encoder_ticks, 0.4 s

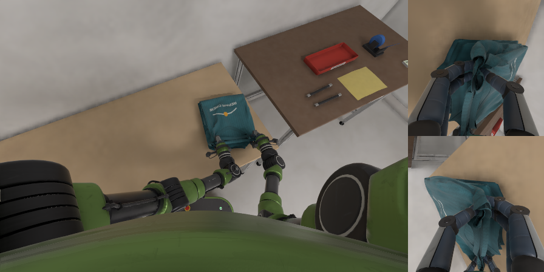R joints 23 -11 73 114 -40 54, 505 -273 89, 65 16 -74, -72 -17 -67, 0, tips 0 3 142, 12 21 146, -12 21 145. L joints -61 14 42 -92 -73 -56, 467 -73 82, 65 16 -74, 72 17 67, 4, tips 0 12 143, 12 -9 145, -12 -10 145. Torso joints 837. Base. Head 0 66. Camera 92 -1 1020, 41 0 -91, 0 -100 0
2315,1921,2874,3341,1589,2667,0,0,3,142,12,21,146,-12,21,145,1355,2208,2521,997,1221,1405,4,0,12,143,12,-9,145,-12,-10,145,837,0,0,2048,2049,2799

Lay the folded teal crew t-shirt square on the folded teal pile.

2315,1921,2874,3340,1589,2667,43,0,-30,145,12,30,147,-12,30,146,1354,2208,2521,998,1221,1405,48,0,34,145,12,-33,146,-12,-33,146,837,0,0,2048,2049,2799
